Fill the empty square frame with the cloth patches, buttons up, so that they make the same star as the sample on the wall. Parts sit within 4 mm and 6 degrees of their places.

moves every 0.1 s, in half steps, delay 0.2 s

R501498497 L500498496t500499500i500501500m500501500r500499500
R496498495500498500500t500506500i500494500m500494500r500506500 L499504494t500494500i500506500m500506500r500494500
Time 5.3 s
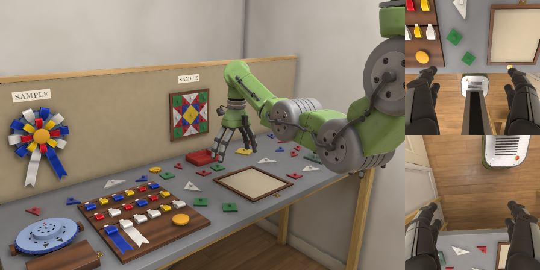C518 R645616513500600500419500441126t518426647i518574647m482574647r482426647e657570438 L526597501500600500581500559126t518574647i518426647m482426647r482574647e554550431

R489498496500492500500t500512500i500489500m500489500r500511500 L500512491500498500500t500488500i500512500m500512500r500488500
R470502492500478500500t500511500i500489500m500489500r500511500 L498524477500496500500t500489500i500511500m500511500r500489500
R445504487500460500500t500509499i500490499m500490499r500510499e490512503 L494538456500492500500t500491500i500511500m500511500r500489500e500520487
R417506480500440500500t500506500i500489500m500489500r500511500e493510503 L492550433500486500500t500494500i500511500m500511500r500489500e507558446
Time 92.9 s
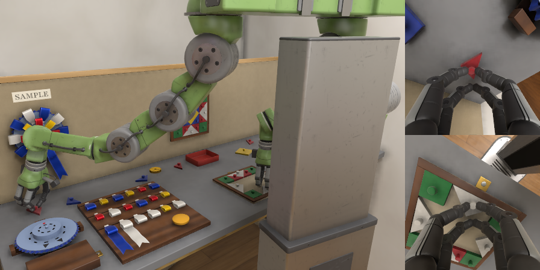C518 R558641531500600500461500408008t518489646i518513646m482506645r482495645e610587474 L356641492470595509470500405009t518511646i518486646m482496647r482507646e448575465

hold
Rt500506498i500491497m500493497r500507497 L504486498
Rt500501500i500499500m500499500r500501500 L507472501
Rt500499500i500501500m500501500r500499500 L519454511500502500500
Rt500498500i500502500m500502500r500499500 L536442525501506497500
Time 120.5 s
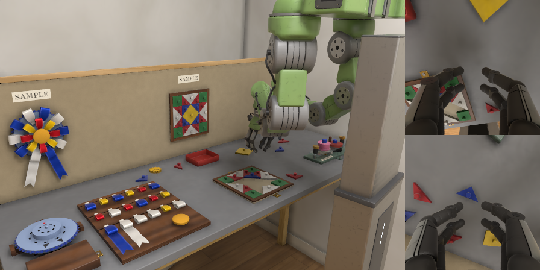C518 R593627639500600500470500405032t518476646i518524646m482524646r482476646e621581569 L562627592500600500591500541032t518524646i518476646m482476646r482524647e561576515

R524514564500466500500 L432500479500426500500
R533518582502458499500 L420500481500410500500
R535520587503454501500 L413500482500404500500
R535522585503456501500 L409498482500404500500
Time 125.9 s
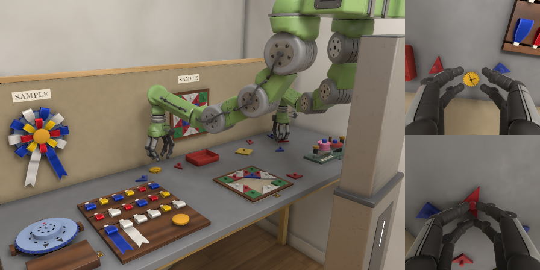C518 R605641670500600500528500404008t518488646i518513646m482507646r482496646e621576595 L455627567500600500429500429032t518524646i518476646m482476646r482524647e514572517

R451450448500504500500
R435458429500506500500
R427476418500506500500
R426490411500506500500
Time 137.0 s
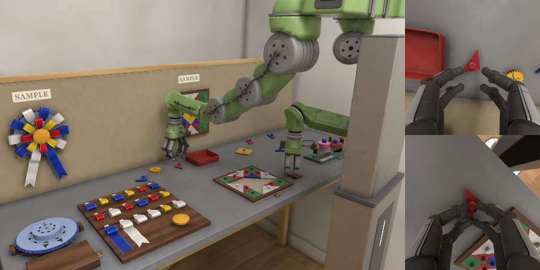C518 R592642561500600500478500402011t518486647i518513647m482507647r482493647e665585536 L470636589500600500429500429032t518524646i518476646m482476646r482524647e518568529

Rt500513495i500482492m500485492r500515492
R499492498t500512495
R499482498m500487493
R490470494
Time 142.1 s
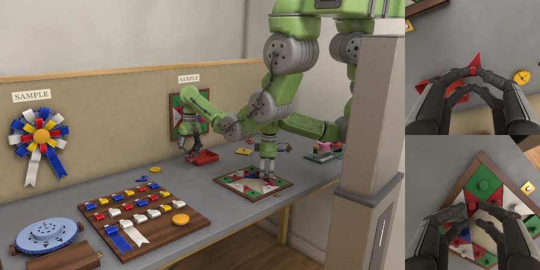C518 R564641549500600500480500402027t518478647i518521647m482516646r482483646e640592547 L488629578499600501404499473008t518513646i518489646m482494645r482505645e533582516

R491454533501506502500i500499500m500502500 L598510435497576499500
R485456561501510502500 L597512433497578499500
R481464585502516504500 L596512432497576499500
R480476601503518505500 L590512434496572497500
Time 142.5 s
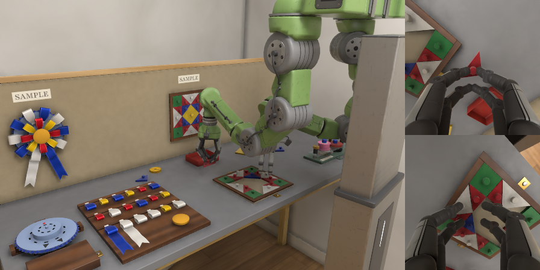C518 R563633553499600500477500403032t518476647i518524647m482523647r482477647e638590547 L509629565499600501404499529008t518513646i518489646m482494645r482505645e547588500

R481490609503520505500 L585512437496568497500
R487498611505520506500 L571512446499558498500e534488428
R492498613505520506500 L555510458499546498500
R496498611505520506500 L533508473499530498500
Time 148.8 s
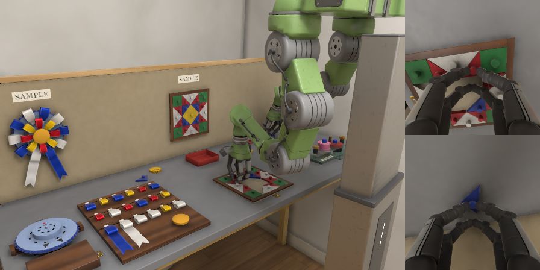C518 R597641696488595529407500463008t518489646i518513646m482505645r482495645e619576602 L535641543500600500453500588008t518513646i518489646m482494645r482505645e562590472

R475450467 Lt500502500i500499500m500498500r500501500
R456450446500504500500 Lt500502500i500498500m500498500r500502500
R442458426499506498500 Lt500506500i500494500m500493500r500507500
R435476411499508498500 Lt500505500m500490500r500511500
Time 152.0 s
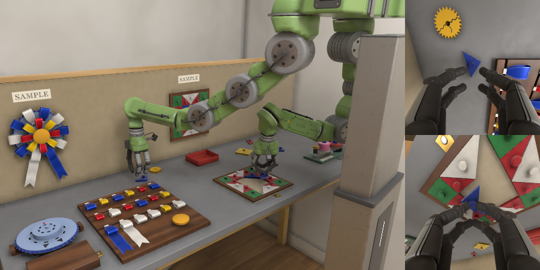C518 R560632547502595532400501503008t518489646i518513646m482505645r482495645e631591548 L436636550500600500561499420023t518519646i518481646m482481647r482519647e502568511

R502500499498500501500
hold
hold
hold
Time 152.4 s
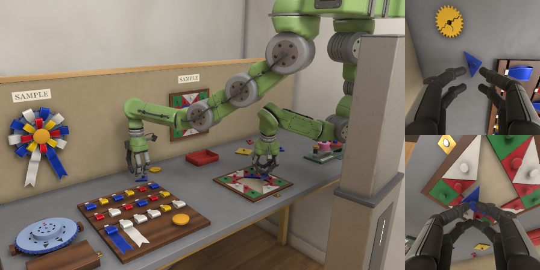C518 R560632547501595531400500503008t518489646i518513646m482505645r482495645e632591548 L435636550500600500561500421023t518519646i518481646m482481646r482519647e502568511

hold
R503500501
R504502503 L504496500
R505500502
L504498500
hold
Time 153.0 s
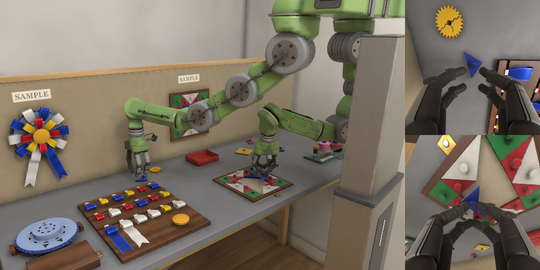C518 R560633547501595531400500503008t518489646i518513646m482505645r482495645e632591548 L436636550500600500561500420023t518519646i518481646m482481646r482519647e502568511

hold
R504510503500506500500 L503512501
R504518505502512499500 L503526501
R504522503 L502526499
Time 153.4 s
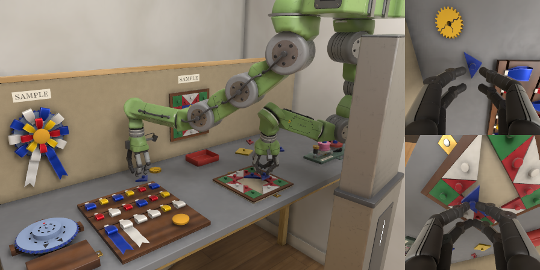C518 R561633547501595531400500504008t518489646i518513646m482505645r482495645e632591548 L436637550500600500561500420023t518519646i518481646m482481646r482519647e502568511

R502522499 L502518499
R504518498 L504508498
R504512498
R506508499
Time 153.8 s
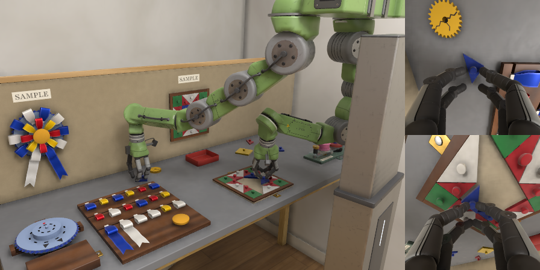C518 R561638548504595531400501509008t518489646i518513646m482505645r482495645e632593548 L436642550500600500561500420023t518519646i518481646m482481646r482519647e502567512

R509504500
R511502499
hold
hold
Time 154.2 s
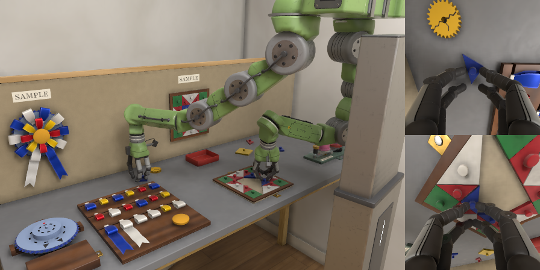C518 R562639548503595531400501508008t518489646i518513646m482505645r482495645e633593548 L436642550500600500561500420023t518519646i518481646m482481646r482519647e502567512

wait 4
Rt500506498i500491497m500493497r500507497 Lt500496500i500504500m500505500r500495500
Rt500499500i500499500m500499500r500501500
Ri500501500m500501500r500499500 Lt500496500m500505500r500495500
Rt500499500i500502500m500501500r500498500 Lt500496500i500504500m500505500r500495500
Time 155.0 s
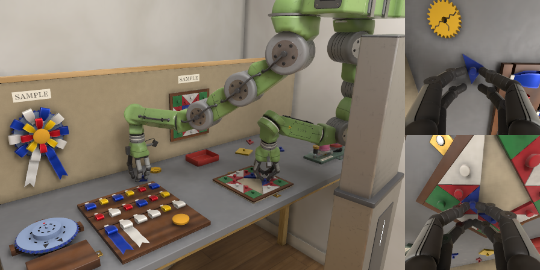C518 R562639548503595531400501508008t518488647i518513647m482506646r482494646e633593549 L436642550500600500561500420019t518517646i518482646m482483647r482517647e502567512

R504500500t500498500i500502500m500502500 Lt500496500i500504500m500505500r500495500
Rt500497500i500503500m500502500r500498500 Lt500496500i500504500m500505500r500495500
Rt500490500i500509500m500511500r500489500 Lt500501500i500499500m500505500r500494500
R502500499t500486500i500510500m500515501r500485501 Lt500501500m500505500r500494500
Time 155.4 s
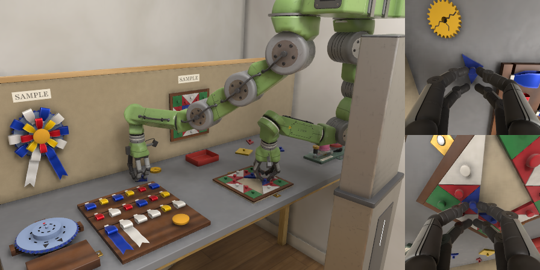C518 R562639548503595531400501508013t518487647i518516647m482508646r482492646e633593549 L436642550500600500561500420011t518513647i518486646m482489647r482511647e502567512

Rt500486500i500507500 Lm500505500r500495500
Rt500490500i500502500 Lt500494498i500507498m500505497r500495497
Rr500497500 Lt500490496i500514495m500511494r500489494
Rr500498500 Lt500487495i500518493m500515491r500485491
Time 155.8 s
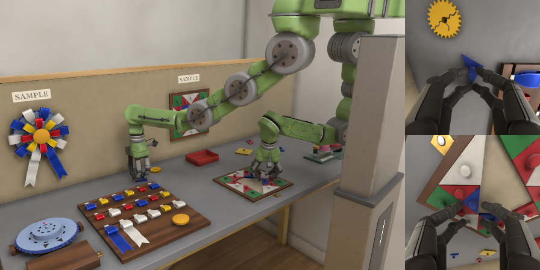C518 R562639547503595531400501508036t518472646i518525647m482522647r482479647e633593549 L436642550500600500561500420013t518514647i518485646m482493647r482507647e502567512

Rt500504500m500501500
Rt500506500 Lm500514493
hold
Rt500503500
R502492504t500502500 L502492499
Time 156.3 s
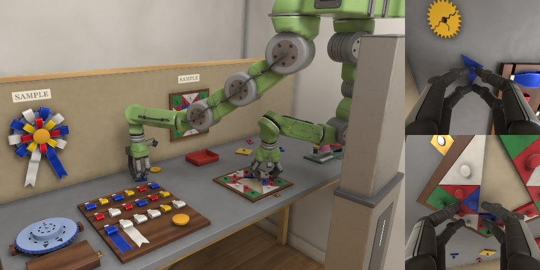C518 R562639547503595531400501508036t518472646i518524647m482524647r482476647e633593549 L436642550500600500561500420008t518511646i518487646m482495645r482505645e502567512

R502482508 L502480499
R501470526498494501500t500501500 L506466499
R504458554500488500500 L513452500500506500500
R503454581501484502500 L530448501500520500500
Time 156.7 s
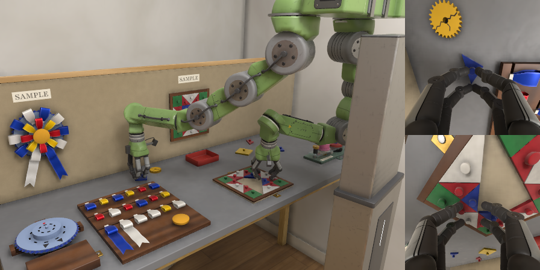C518 R562638548503595531400501508032t518476646i518524647m482524647r482476647e633593549 L436640550500600500561500421008t518511646i518487646m482495645r482505645e502567512

R502460601501478502500 L553452503500540500500
R502474615501474502500 L580468504498562501500
R502488619503474501500 L602484504497578499500
R502498619503474501500 L618496505499588498500
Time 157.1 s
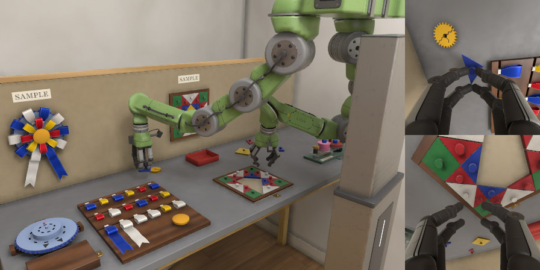C518 R562629564499595530400500496032t518476646i518524647m482524647r482476647e637591548 L442630551500600501547501412008t518511646i518487646m482495645r482505645e508573510

R500504620503474501500 L623502507499592498500
R500506620503474501500 L628506507497594499500
R500508620503474501500 L630508506497594499500
R500508620503474501500 L631510504498594496500
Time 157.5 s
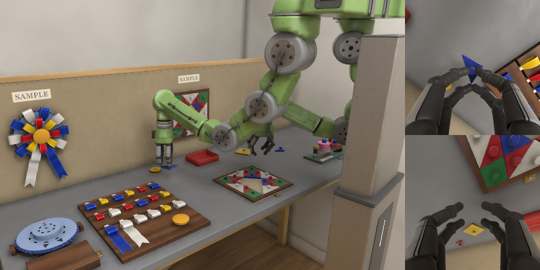C518 R562628591492595529403499476032t518476646i518524647m482524647r482476647e635592546 L465628552499600501487501401008t518511646i518487646m482495645r482505645e525585505

R502510619502474499500 L632512503498594496500
R500512620502474499500 L636512501499594498500
R499512618503474501500 L635510499497594499500
R499510618503474501500 L636510497497592499500
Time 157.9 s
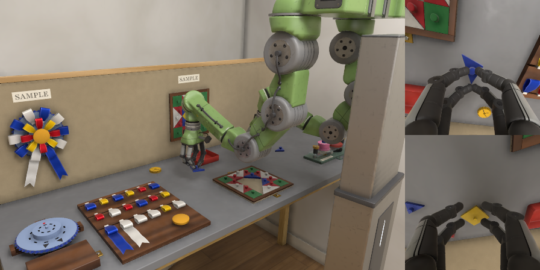C518 R562630617487595527409499458032t518476646i518524647m482524647r482476647e626593551 L493630553499600500426500433008t518511646i518487646m482495645r482505645e543591498

R499510618503474501500e478496542 L637512494499592498500e550494447
R499510618501474502500e465476584 L625510493498584496500e526494467
R499508618500474500500e478482555 L607508491498572496500e523496460
R500508606502476499500 L576508492501552497500
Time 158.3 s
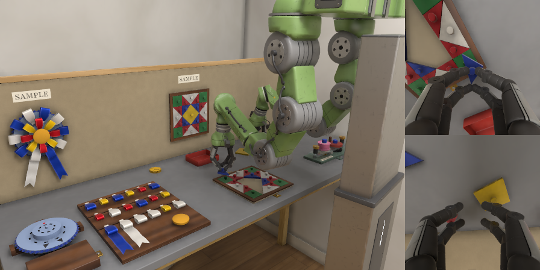C518 R562633643481595525420499441032t518476646i518524647m482524647r482476647e617591566 L523632552498600500400498496008t518511646i518487646m482495645r482505645e556592486

R499506589499480498500 L542506495501530497500
R497502563500486500500 L518504496499514498500
R498502532503492501500 L507502497
R499500512 L503500496
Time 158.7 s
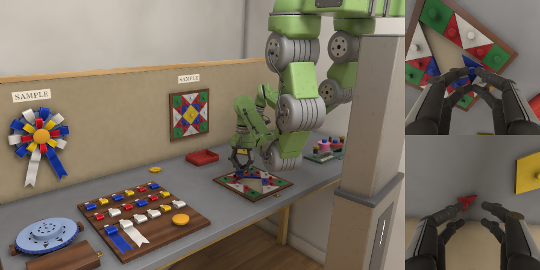C518 R562635666477595520431499427032t518476646i518524647m482524647r482476647e611584585 L539633551499600500406499535008t518511646i518487646m482495645r482505645e559592480

L500500496502500499500
hold
R500498496500500500500
hold
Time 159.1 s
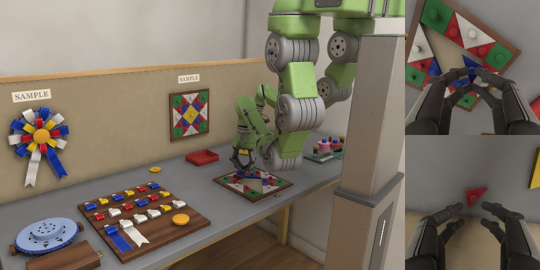C518 R562636671476595520434500425032t518476646i518524647m482524647r482476647e610582588 L540634551500600500407500537008t518511646i518487646m482495645r482505645e560592479

hold
hold
L501498497
hold
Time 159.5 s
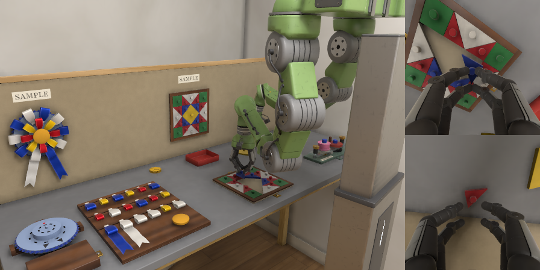C518 R562636670476595520434499425032t518476646i518524647m482524647r482476647e610582588 L540634551500600500407500537008t518511646i518487646m482495645r482505645e560592479

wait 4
R498498496 L499500498
L498500496
hold
hold
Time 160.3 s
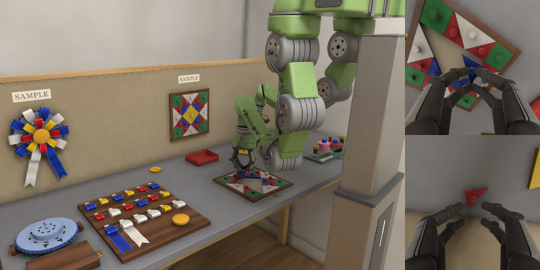C518 R561636670476595520434499425032t518476646i518524647m482524647r482476647e610582588 L540634551500600500407500537008t518511646i518487646m482495645r482505645e560592479

hold
R499510498t500504500i500494500m500494500r500505500 L502510495500504500500
R498522496 L503520492500506500500
R498522496t500504500i500494500m500494500r500505500 L502522495
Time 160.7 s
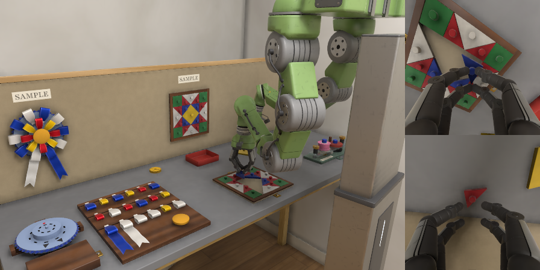C518 R561636670476595520434500425032t518476646i518524647m482524647r482476647e610582588 L540634551500600500407500537008t518511646i518487646m482495645r482505645e560592479

R499516498t500504501i500494500m500494500r500505500 L501522497
Rt500504500i500494500m500494500r500505500 L501518497
R501502497t500505500i500494500m500494500r500505500 L501514497
Rt500506500i500494500m500494500r500505500 L496508497
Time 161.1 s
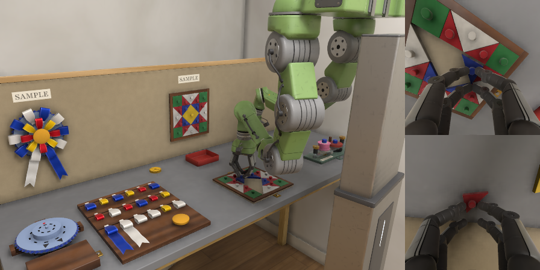C518 R561640670476595520434499425018t518482647i518516647m482516647r482483647e610583588 L540639550500600500408500539008t518511646i518487646m482495645r482505645e560593478

Rt500505500i500494500m500494500r500505500 L495504498
Rt500500499i500499500m500494500r500506500 L493502499
Rt500500499i500499499m500494499r500506500
Rr500506500 L497500499
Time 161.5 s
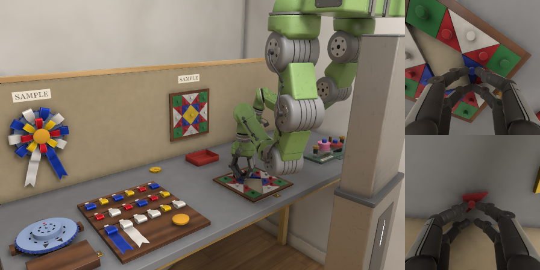C518 R561640670476595520434499425010t518486647i518512648m482509647r482488647e610583588 L540641550500600500408500539008t518511646i518487646m482495645r482505645e560594477

Rt500503499i500495498r500503498
Rt500507498i500489496m500491496r500508496
Rt500511496i500483493m500485493r500514493
Rt500512495i500482492m500483491r500515492
Rt500512495i500482492r500516492
